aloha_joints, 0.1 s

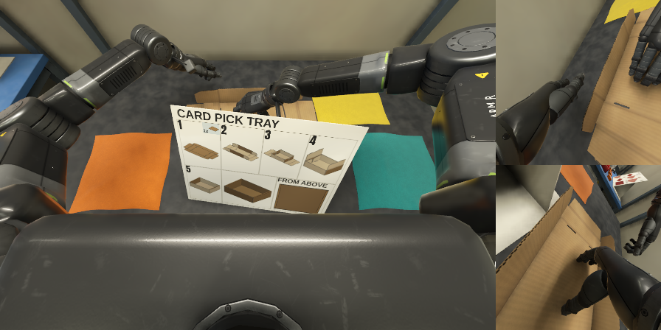R joints 89 26 -118 92 84 -25 -19, 481 -18 22, 23 -7 -97, 10 99 -4, 96, tips 15 -12 123, 23 96 127, 4 106 125, -12 107 122, -28 104 102. L joints 65 39 -68 82 67 -56 4, 582 171 80, -2 1 -100, -82 57 2, 0, tips 64 -95 80, 23 -80 105, 5 -84 111, -13 -79 106, -32 -69 91. Torso joints 326. Base. Head 0 66. Camera 61 2 573, 39 0 -92, 0 -100 0
[1.136, 0.676, -1.186, 1.424, 1.170, -0.980, 0.075, 0.00, 0.064, -0.095, 0.080, 0.023, -0.080, 0.105, 0.005, -0.084, 0.111, -0.013, -0.079, 0.106, -0.032, -0.069, 0.091, 1.551, 0.450, -2.053, 1.605, 1.461, -0.430, -0.336, 1.00, 0.015, -0.012, 0.123, 0.023, 0.096, 0.127, 0.004, 0.106, 0.125, -0.012, 0.107, 0.122, -0.028, 0.104, 0.102, 0.326, 0.000, 0.000, 0.000, 0.001, 1.152]

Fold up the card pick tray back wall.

[1.134, 0.679, -1.186, 1.430, 1.168, -0.980, 0.078, 0.00, 0.064, -0.096, 0.079, 0.023, -0.080, 0.105, 0.005, -0.084, 0.111, -0.013, -0.078, 0.106, -0.032, -0.069, 0.091, 1.537, 0.524, -2.003, 1.577, 1.708, -0.539, -0.650, 1.00, 0.015, -0.011, 0.123, 0.023, 0.091, 0.128, 0.005, 0.106, 0.125, -0.012, 0.106, 0.121, -0.028, 0.104, 0.102, 0.326, 0.000, 0.000, 0.000, 0.001, 1.151]
